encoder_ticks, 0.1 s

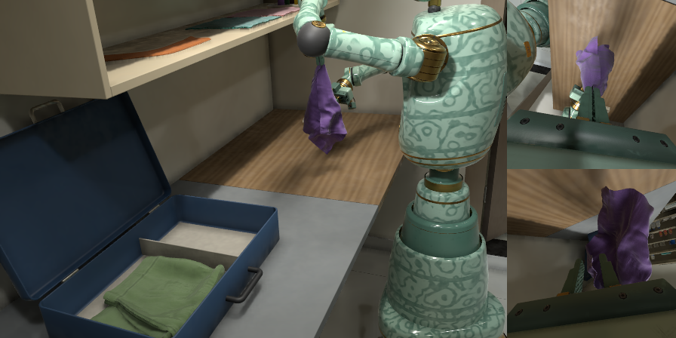R joints 57 50 -76 121 69 -26 5, 438 -32 205, 34 85 -41, -93 37 1, 28. L joints 114 33 -81 107 148 -108 23, 410 70 410, -1 -26 -97, 100 1 -1, 2. Torso joints 349. Base. Camera -104 1672 748, 41 -82 -39, -91 -41 -9
2698,2622,1186,3422,2831,1756,2105,28,3340,2428,1132,3265,3730,823,2305,2,349,0,0,2048

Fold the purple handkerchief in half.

2689,2592,1193,3404,2806,1745,2125,28,3340,2428,1132,3265,3730,823,2304,0,349,0,0,2048
